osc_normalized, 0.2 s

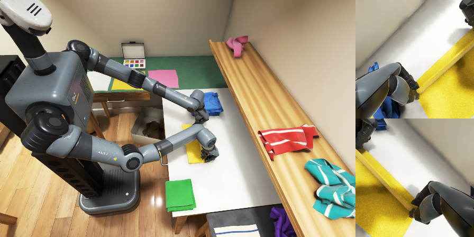R 678 -151 837, -34 -3 -94, 94 9 -34, 0, tips 16 36 124, 24 49 124, 6 52 125, -13 48 121. L 693 87 837, -33 6 -94, -93 13 33, 0, tips 13 -37 124, 24 -48 124, 6 -51 126, -13 -48 121. Base. Camera 414 -576 1721, 13 62 -77, 99 -15 5

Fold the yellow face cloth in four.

[-0.003, 0.000, -0.010, 0.005, 0.008, -0.006, 1.00, 0.000, 0.000, 0.000, 0.000, 0.000, 0.000, 0.000, 0.000, 0.000, 0.000, 0.000, 0.000, 0.006, 0.001, -0.008, 0.000, 0.000, 0.000, 1.00, 0.000, 0.000, 0.000, 0.000, 0.000, 0.000, 0.000, 0.000, 0.000, 0.000, 0.000, 0.000, 0.000, 0.000, 0.000]
